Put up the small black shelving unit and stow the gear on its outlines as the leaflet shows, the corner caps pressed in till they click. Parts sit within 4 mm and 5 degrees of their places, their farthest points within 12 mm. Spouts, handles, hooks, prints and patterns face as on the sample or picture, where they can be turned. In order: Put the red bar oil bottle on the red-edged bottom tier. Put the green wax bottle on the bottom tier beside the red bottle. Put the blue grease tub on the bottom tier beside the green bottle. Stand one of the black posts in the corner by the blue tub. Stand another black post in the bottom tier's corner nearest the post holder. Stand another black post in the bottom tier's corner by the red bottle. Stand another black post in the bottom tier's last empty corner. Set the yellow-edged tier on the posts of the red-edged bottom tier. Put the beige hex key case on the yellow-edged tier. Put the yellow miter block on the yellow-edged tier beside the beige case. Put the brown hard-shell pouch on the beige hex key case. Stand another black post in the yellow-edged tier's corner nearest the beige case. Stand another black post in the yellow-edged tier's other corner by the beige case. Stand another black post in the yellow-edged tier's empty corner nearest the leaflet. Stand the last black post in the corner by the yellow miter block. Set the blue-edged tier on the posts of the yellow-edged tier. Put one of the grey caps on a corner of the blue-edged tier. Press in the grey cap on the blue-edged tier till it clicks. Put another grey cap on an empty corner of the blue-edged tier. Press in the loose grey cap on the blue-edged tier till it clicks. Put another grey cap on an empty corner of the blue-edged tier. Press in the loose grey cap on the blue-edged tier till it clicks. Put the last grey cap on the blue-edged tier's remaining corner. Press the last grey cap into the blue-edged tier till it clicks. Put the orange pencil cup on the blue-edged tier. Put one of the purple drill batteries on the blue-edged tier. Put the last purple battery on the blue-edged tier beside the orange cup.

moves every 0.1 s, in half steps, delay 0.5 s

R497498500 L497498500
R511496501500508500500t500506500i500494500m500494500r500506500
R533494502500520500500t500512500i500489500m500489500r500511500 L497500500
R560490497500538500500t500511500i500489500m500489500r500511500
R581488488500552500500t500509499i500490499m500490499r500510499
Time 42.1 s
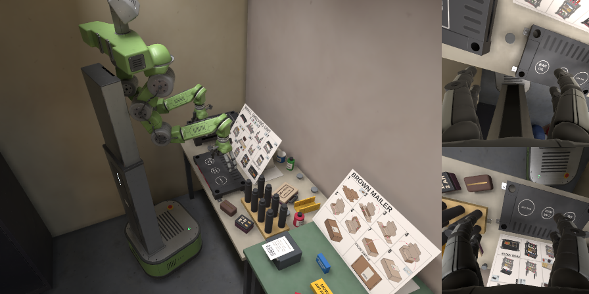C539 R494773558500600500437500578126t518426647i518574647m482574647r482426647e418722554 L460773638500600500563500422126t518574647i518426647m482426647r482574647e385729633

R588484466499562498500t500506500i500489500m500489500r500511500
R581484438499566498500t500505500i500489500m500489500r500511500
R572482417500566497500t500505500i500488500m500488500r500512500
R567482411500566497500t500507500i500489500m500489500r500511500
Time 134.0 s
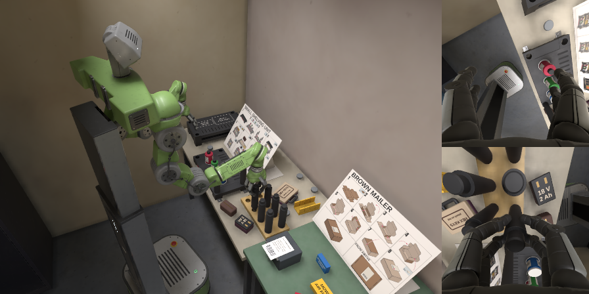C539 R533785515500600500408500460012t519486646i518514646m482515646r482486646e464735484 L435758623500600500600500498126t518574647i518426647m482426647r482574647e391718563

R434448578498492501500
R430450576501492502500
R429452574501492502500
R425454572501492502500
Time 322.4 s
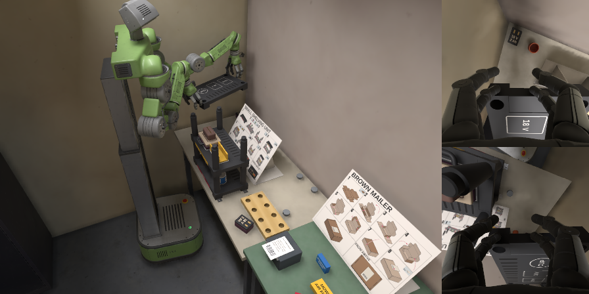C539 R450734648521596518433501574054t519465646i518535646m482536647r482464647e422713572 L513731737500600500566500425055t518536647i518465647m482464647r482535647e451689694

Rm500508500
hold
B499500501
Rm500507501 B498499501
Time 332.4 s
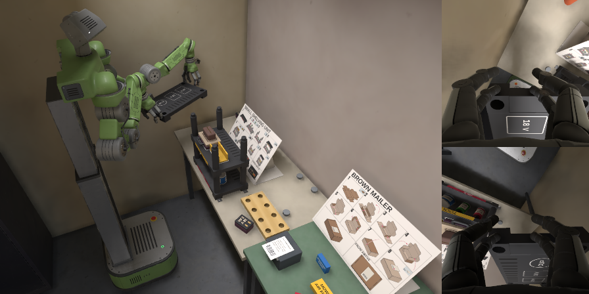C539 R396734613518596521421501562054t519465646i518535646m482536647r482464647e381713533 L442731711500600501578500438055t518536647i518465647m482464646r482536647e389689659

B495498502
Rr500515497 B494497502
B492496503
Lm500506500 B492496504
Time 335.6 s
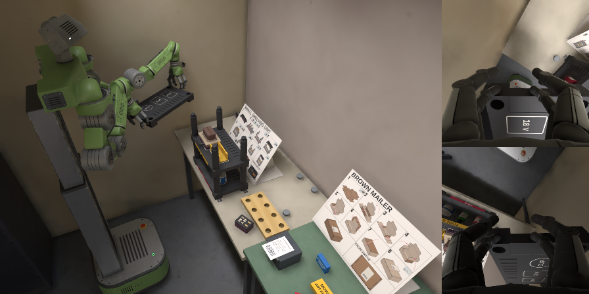C539 R379734599517596522418501557054t519465646i518535646m482536647r482464646e369713519 L420732700500600500582500442055t518536647i518465647m482465647r482536647e370689644

hold
R510488510 L501502479496502501500
R532482510506498498500 L507498484496498501500
R556476511504494499500m500500501 L516492492496494501500
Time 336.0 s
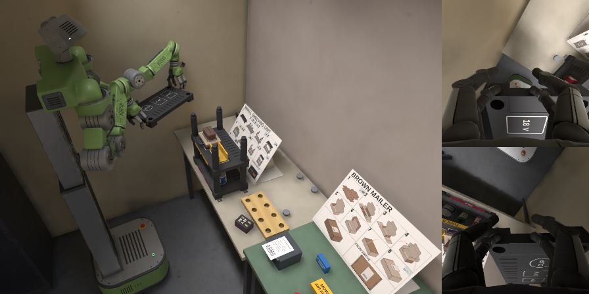C539 R379734599517596522418501557054t519465646i518535646m482536647r482464647e369713518 L420732700500600500582500442055t518536647i518465647m482465646r482536647e370689644

R585470512506488501500m500500501r500516497 L526486497496488501500
R607466513507484499500 L533480502497484500500
R618464514506482498500m500499500 L537478501497482500500
R618464511506482498500 L536478496497482500500
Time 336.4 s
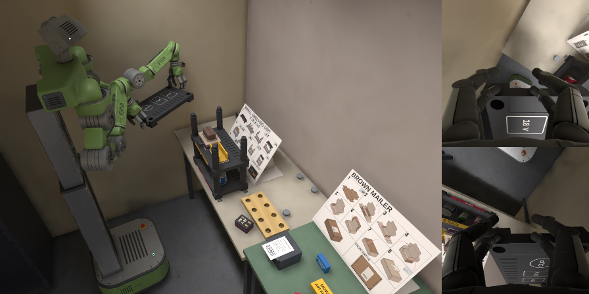C539 R380734599517596522418501557054t519465646i518535646m482536646r482464647e369713518 L420731700500600500582500443055t518536647i518465647m482464646r482536647e370689644

R615464511506480498500 L536478491496482501500
R615462511507480499500 L537476488497482500500
R614464509507480499500r500515497 L537476482496482498500
R614464507507480499500 L536478478496482498500
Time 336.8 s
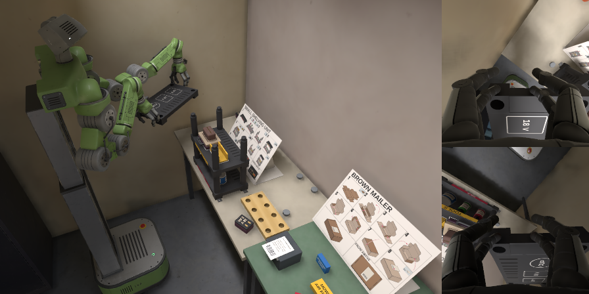C539 R397730599513596524412500547054t519465646i518535646m482536647r482465647e372712520 L425728704499600501588501453055t518536647i518465647m482465646r482536647e374684648

R612466506507480499500 L537478472496482498500
R610466505506480498500e579480539 L537478467497482500500m500505500
R609468500506480498500r500514497e581476535 L538478461496482498500r500507500
R608468496507480499500m500498500 L537478454496480498500
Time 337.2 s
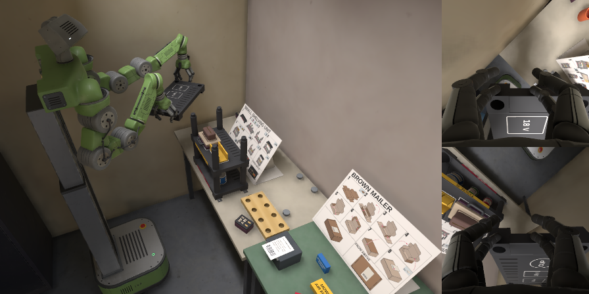C539 R421725599508596525405500533054t519465646i518535646m482536647r482465647e381709527 L432723707499600501594501467055t518536647i518465647m482465646r482536647e379676651

R607470492507480499500r500513497 L535476445496480498500r500506500
R605474486507478499500 L535480435497480500500
R604474479507478499500m500497500r500512498 L533480426497480500500
R601476471506478501500 L531482415496480498500m500504499r500505500
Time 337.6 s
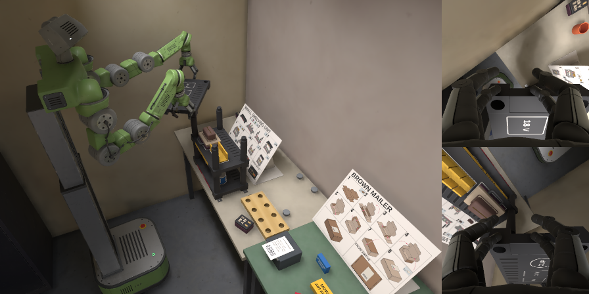C539 R444720598504596526402500517054t519465646i518535646m482536647r482466647e394703533 L438719706499600501598502482055t518536647i518465647m482465647r482536647e384669652

R596480462506478501500 L528484402496480498500
R590482452504478499500 L526486390496482498500m500503499
R580486439506480498500m500497499r500511498 L523490377497482500500r500504500
R572488430507482499500 L520492367496484501500
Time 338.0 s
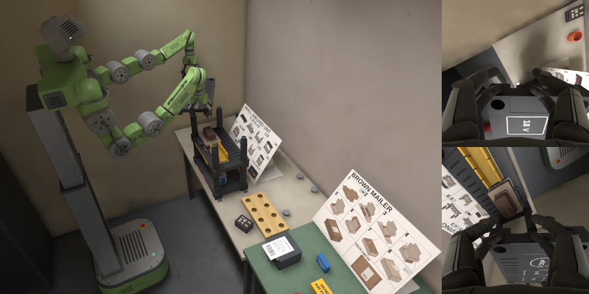C539 R468716593499596527400499502054t519465646i518535646m482537647r482466646e411696537 L445715700498600501600502498055t518536647i518465647m482465647r482537647e387664650

R565492425506482501500m500497499 L519494363494484499500r500504500
R563494425504482499500 L519496363496484498500
R561498429504482499500m500497500r500511499 L517500364497486500500m500503500r500504500
R559500433504482499500m500497500e534490485 L518500365496486501500r500504500e498490432
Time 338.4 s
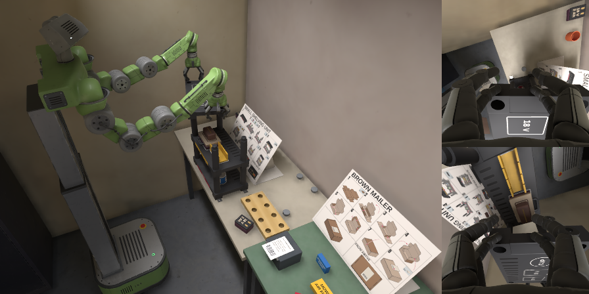C539 R489714583494596527401498486054t519465646i518535646m482536647r482466646e427688535 L450713685499600500599501513055t518536647i518465647m482465647r482537647e389672642

R556504436504482499500r500511498 L519504370494486499500m500503500
R549510444504484502500r500511498 L517510379494486499500r500504500
R530522467504488502500m500498500 L513522412r500504500
R509530492 L506530448496498498500e503522479
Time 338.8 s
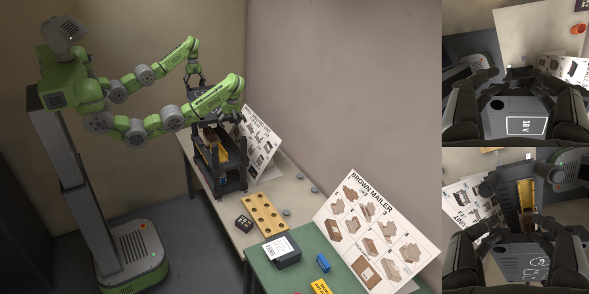C539 R504714565491596527403498474054t519465646i518535646m482536646r482465646e438682528 L452713661499600501596501526055t518536647i518465647m482465646r482536647e388677629

R493528511m500499500 L501528473e502516490
R487516519e499512506 L502518483e505508496
L501504486e509502498
R486498517 Lm500504499
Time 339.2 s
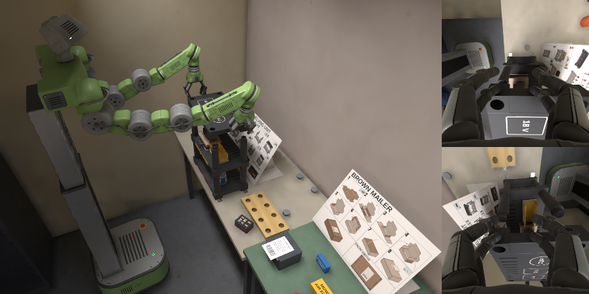C539 R517717549487596526407497464054t519465646i518535646m482534646r482464647e449677521 L455716639498600500593502537055t518536647i518465647m482464647r482536647e387678616

Rm500500501
hold
R487496516
Rm500501500
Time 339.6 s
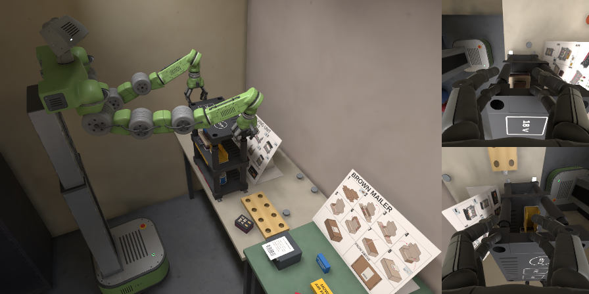C539 R518723548487596525407497462054t519465646i518535646m482534646r482464647e451678519 L456722637498600500592502538055t518536647i518465647m482464647r482535647e386682614

hold
Rr500511498 L500496484
R486500517504498499500 L499498483m500504499
R483504517 L496502483497502497500
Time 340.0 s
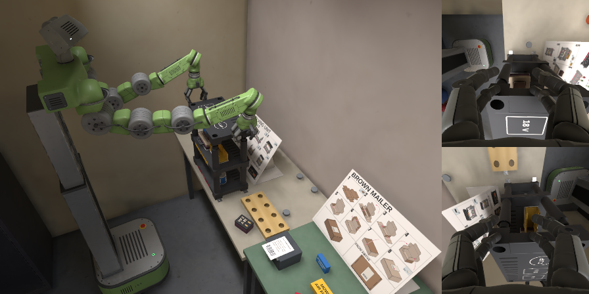C539 R518723547487596526407498462054t519465646i518535646m482534647r482465647e451678519 L456722636498600500592502538055t518536647i518465647m482464647r482536647e386683614

R481508515 L495504481
R481508515504498499500m500501500 L495506481
R483508517 L496506483499502498500
R483508517m500502501 L500506484
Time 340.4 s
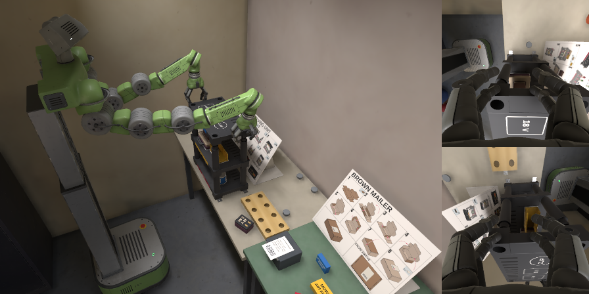C539 R518723548487596525407498462054t519465646i518535646m482535646r482465647e451678519 L455722637498600500592502538055t518536647i518465647m482464647r482536647e386683614

R486506517506500501500r500510498 L501506486e506502498
R486508517 L503506485e506500498
R488510517 L502510483e505502496
R487516519 L502514483m500505499
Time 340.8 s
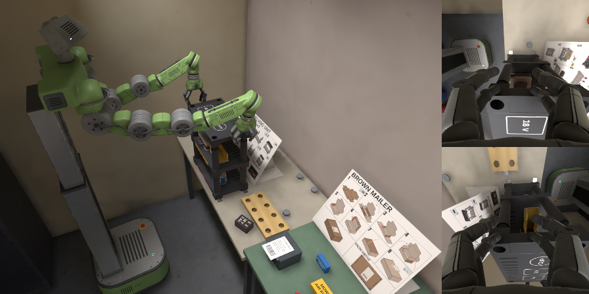C539 R518726547488596526408499462054t519465646i518535646m482535646r482465647e450682519 L454725636499600500592501539055t518536647i518465647m482464647r482535647e384685613

R488520520 L503518485r500504501
R488518520 L503516485
R488508520r500509499 L503506485
R488498520 L503496485
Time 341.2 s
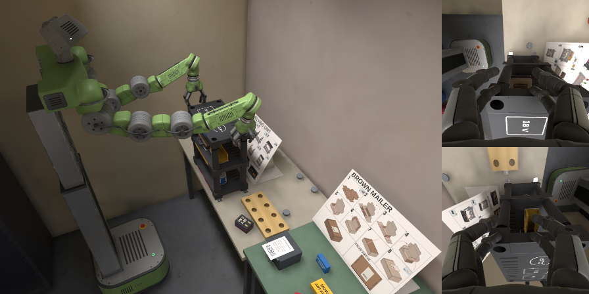C539 R517728547488596527408499462054t519465646i518535646m482535647r482465646e449684519 L454727636499600501592501539055t518536647i518465647m482464646r482535646e383687613

R487496519
Rr500508499
hold
Rm500502500
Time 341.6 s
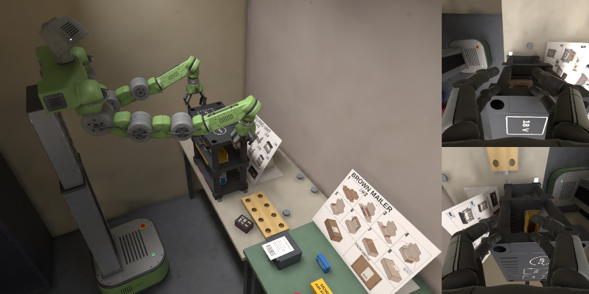C539 R517731548488596527408499462054t519465646i518535646m482536647r482466646e449686518 L454730636499600501592500539055t518536647i518465647m482464646r482536647e383689613

R488496517 L501494486
R490494513r500507499 L499494493r500503500
R494494505 L496492501m500505500
R496492495 L492490509
R497490487r500505500 L489490515
R497494487m500499500r500498501 L489496512m500499500r500500499
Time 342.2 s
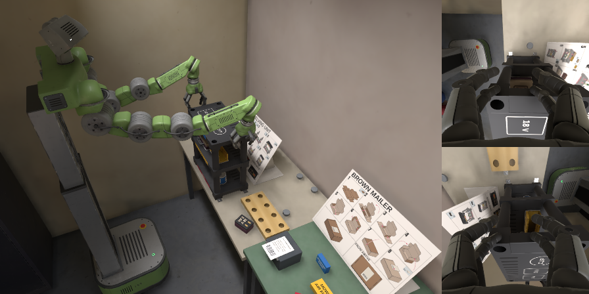C539 R517731548488596527408499462054t519465646i518535646m482536647r482466646e449686518 L454730636499600501592501539055t518536647i518465647m482464646r482536647e383689613

Rr500494501 Lm500497500r500498500
Rr500494501 Lm500496500
Rm500499500 L498498501r500498500
hold
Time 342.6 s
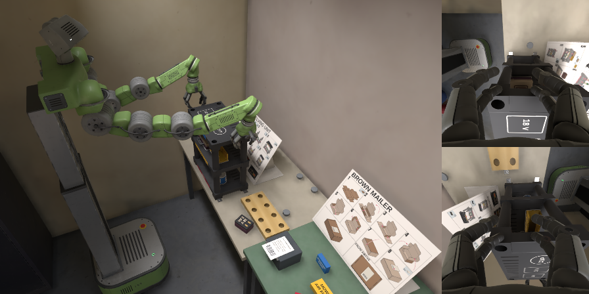C539 R518731547488595528408499461054t519465646i518535646m482537647r482471646e450685518 L453729637499600499593501538055t518536647i518465647m482468646r482538647e383688613

Rr500499500 L496498501
hold
R490496500 L494498502
R487494503 L493498504
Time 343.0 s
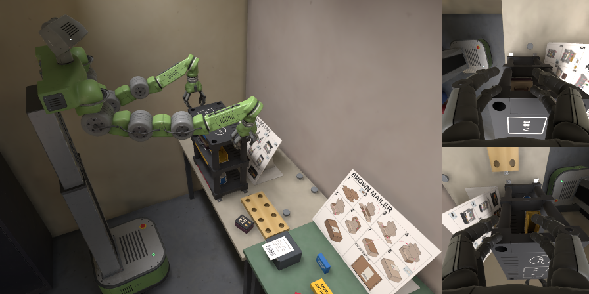C539 R519730546488595528408499462054t519465646i518535646m482537647r482466647e450684517 L453729638499600499593501538055t518536647i518465647m482466646r482537647e382688614

hold
hold
hold
R493474501 L494478502
R493450498499498498500 L486458509500496500500
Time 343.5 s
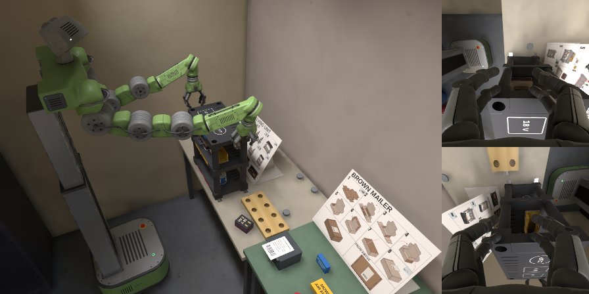C539 R518730546488595528408499462054t519465646i518535646m482536647r482465647e450684517 L453729639499600499593501538055t518536647i518465647m482465646r482536647e383688614

R494418487499490496500 L463456533499490498500
R492408475498484491500t500503500i500498501m500497500r500503500e502436493 L438470557500482500500
R475424464498482488500t500505500i500496501m500495500r500505500 L427484568500480500500
R453460456495482488500t500505500i500495500m500495500r500505500 L430492566500480500500
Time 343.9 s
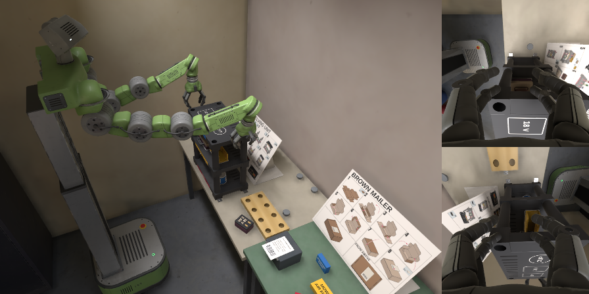C539 R518730546488595528408499462054t519465646i518535646m482536647r482465647e450685517 L452729639499600499593501538055t518536647i518465647m482465646r482536647e382688614

R436498454495484491500t500505500i500495500m500495500r500506500 L430502563500480500500
R427516459495492494500t500501500i500498500m500498500r500502500 L434496565500480500500
R415536464496498498500t500508498i500487497m500487497r500513497 L431498567501480502500
R408546464496502498500t500502500i500498500m500497500r500502500 L426498571501478502500
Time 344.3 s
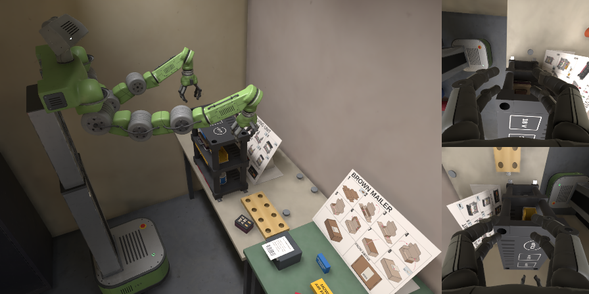C539 R518714543490596526411503455052t519466647i518534647m482535647r482466647e450676517 L445721647500600499589501546055t518536647i518465647m482465646r482536647e378683617

R406548468494502499500t500507499i500490498m500490498r500510498 L424498571501478502500
R419542474496502501500t500498501i500504501m500503501r500496501 L434496562502480499500
R441532482497502500500 L452498545502486499500
R468520490498502501500i500505501m500505501r500494501 L475498523
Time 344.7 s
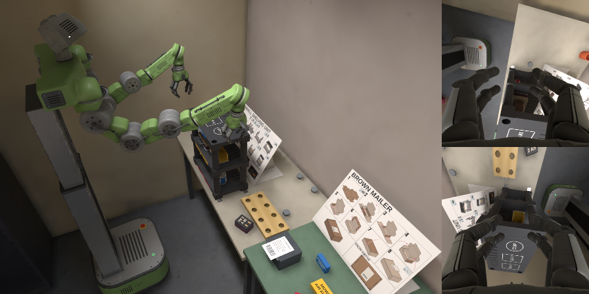C539 R505714534495597523415508448042t519471646i518529647m482530647r482471647e439679513 L431721660501600499582500558055t518536647i518465647m482465646r482536647e370684621

L492500506
hold
R500502497 L500500497
hold
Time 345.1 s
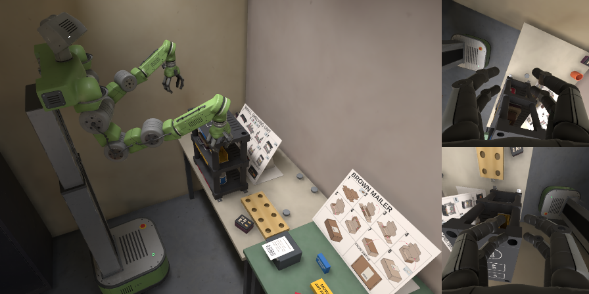C539 R489722528497598521414508449032t519475646i518524646m482523646r482477646e420688510 L418721674501600500572499569055t518536647i518465647m482465646r482536647e363684626

L494498499500498500500
R496498498
R499500498
hold
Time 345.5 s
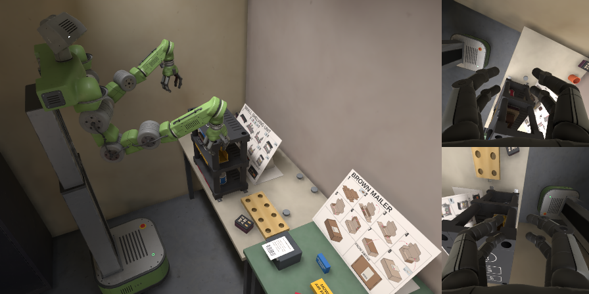C539 R487724528497598520414507449037t519473647i518527646m482527646r482473647e416690509 L416721676501600500571500570055t518536647i518465647m482465646r482536647e361684627

hold
hold
L497498497
R496498498 B501499500
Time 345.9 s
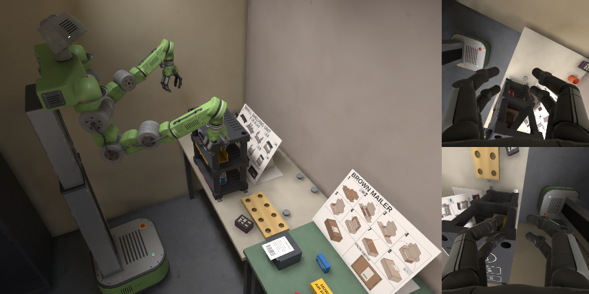C539 R486724527496598520414507449037t519473647i518527646m482527646r482473647e416690509 L416721676501600500571500571055t518536647i518465647m482465646r482536647e361684627

B506495502
B512490504
B519484506
B526479508
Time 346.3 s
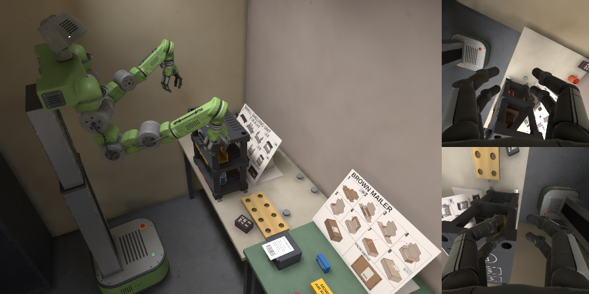C539 R487725527496598520414507449037t519473647i518527646m482527646r482473647e417690509 L416721676500600500571500571055t518536647i518465647m482465646r482536647e361684627

B532474510
B538470511
B542466513
B547462514
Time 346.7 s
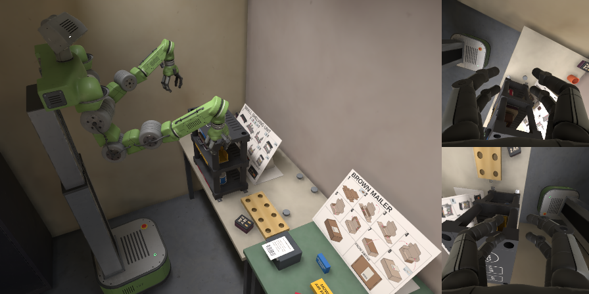C539 R490724528497598520414508449037t519473647i518527646m482527646r482473647e420691509 L418721676501600500570499571055t518536647i518465647m482465646r482536647e364684627

B550459516
B553457516
B556456517
B557455517
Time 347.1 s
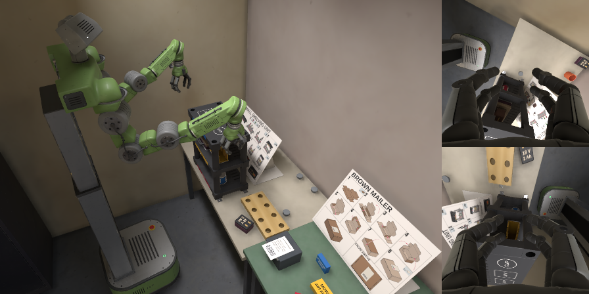C539 R508725529496598520416507446037t519473647i518527646m482527646r482473647e436691508 L432721675501600500568500573055t518536647i518465647m482465646r482536647e377684625

B558454518
B557454518
B556455517
B554457516
